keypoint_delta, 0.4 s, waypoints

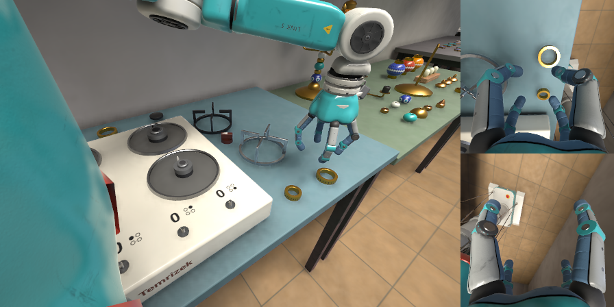R 407 -4 -235, 1 100 1, 15 1 -99, 126, tips 0 -73 123, 72 0 123, 0 72 123, -72 0 123. L 197 257 353, -1 100 -1, 98 1 -20, 61, tips 0 37 123, 37 0 123, 0 -37 123, -37 0 123. Base. Head 52 38. Camera 343, 0 61 79, 100 0 0

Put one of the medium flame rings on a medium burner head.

R500500500 L533534493497499501506499500i500500500m500500500r500500500 B500500500 E499500
